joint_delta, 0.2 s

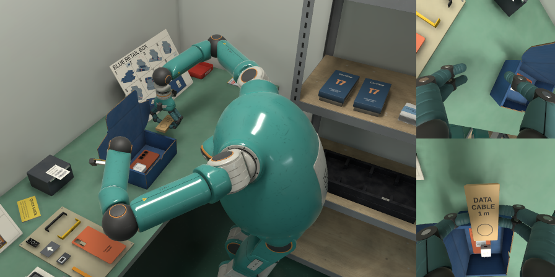R joints 81 76 -62 121 -91 88 76, 411 -240 99, -1 -1 -100, -98 20 1, 40, tips 0 -31 129, 12 26 130, -12 26 130. L joints 83 69 -62 123 -110 69 1, 493 133 126, 38 -25 -89, 20 -92 34, 65, tips 0 41 141, 12 -40 142, -12 -40 142. Torso joints 446. Base. Camera -107 1117 1201, 19 -75 -63, -97 -24 -1

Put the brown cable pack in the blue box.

R533407490468484529559485t500507497i500493498m500494498 L500500500500500499500500t500500500i500500500m500500500 B500500500
